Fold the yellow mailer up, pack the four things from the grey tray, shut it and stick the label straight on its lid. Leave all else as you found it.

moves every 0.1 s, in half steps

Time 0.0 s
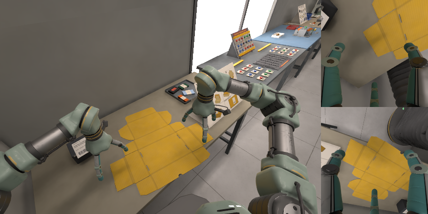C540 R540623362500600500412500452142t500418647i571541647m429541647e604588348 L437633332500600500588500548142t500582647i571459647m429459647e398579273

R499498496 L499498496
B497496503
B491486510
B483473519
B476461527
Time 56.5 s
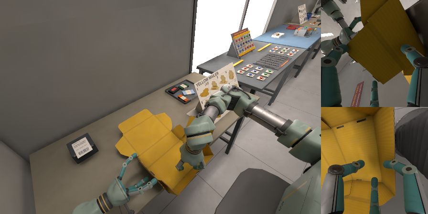C540 R523648330495599514507514401052t500465646i529517646m471517646e572593374 L476641319578500563496600505134t500575646i565463646m435463647e463647220

R528502451508450499500t500507499i491495498m509495498
R530506450508448499500t500502500i499500500m500500501
R530508450508448499500t500510497i489494496m511494496
R528508451508448499500t500501501i501500502m500500502
R529508453508450499500t500504499i495497499m506497498
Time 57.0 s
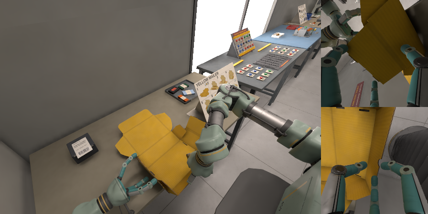C540 R528649320490598517541520411035t500473645i521512644m479512644e568591371 L476641319578500563496600505134t500575646i565463646m435463647e463647220

R525506457506456499500t500512496i485491493m515491493
R521504466506464499500t500501501i501500501m499500501
R514502477504476499500t500508498i490494497m510494497
Rt500495503i509505505m491505505
hold
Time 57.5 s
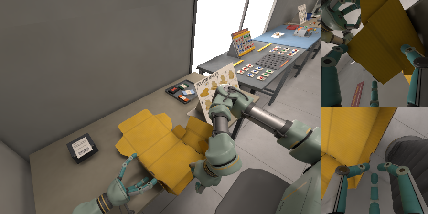C540 R531650314487597518560522423021t500479644i515508643m485508643e564589368 L476641319578500563496600505134t500575646i565463646m435463647e463647220

Ri508505503
hold
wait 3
R504498501
L504498497
Le503506506
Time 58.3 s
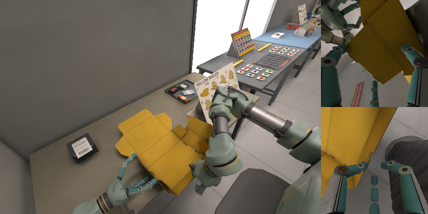C540 R531650314487597518561522424035t500474646i522513647m478513647e565589368 L476641319578500563496600505134t500575646i565463646m435463647e463647220

hold
L504496499
hold
hold
R516494522500494502500
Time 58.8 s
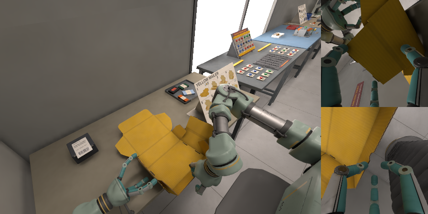C540 R532650314487597518561522424036t500474646i522513647m478513647e565589368 L476641319578500563496600505134t500575646i565463646m435463647e463647220

R527494540500488502500
R521516551503488506500
R502546546507492507500
R484566539509498507500
R473574535509500507500
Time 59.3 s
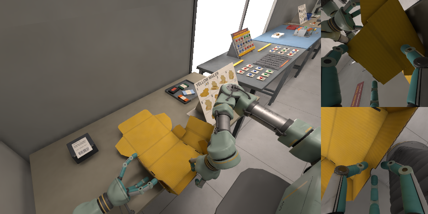C540 R532657323482596520564527428036t500474646i522513647m478513647e571592374 L476641319578500563496600505134t500575646i565463646m435463647e463647220

R471570535507500507500
R473570533510500509500
R484566523517500515500
R492562512522500521500 L497496496t500503500i502499500m498499500
R486542513519502517500e475502484 L464492478500500502500
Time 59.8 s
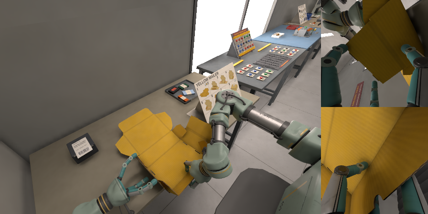C540 R527671328474592530561539431036t500474646i522513647m478513647e570600374 L476641319578500563496600505137t500576646i566462646m434462647e463647220

R473522523512504512500e486488490 L426488456500498502500i502498500m498499500
R459506535505506505500e500482500 L397494442503490508500t500502500i502498500m498499500
R458502539502506502500e507492505 L388504440506482513500
R469508532e507506505 L393518445512472520500
R485514517498502498500e505514503 L399526456514466524500
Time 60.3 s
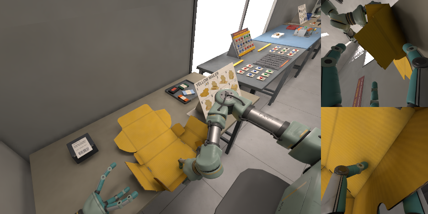C540 R520674334472590534558544431036t500474646i522513647m478513647e569598372 L455642308571503570488599508142t500579646i569460646m431461646e460642215

R495510507487500492500e516514511 L415532480517464528500
R501502504475500486500e530518521 L435534509519464529500e507500491
R501498506466500477500 L455536546520466533500e513530516
R501498506461498474500i499499499m501499499 L473534571519470531500e517544532
R501498506459498472500t500503499i495497498m506497498 L486524563516478524500e514540532
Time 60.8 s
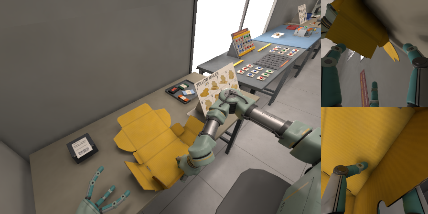C540 R519673335482597519562526426035t500474646i522513646m478512646e573600376 L443649314552505585465592516142t500579646i569460646m431461646e462644213

R503498506457496473500t500506498i491495496m510495496 Le509522519
R503498506457498473500t500509497i488493495m513493495
R505498503457498471500
R505500503455498471500m507494496
R503500504455496471500t500505500i496496498m503496498
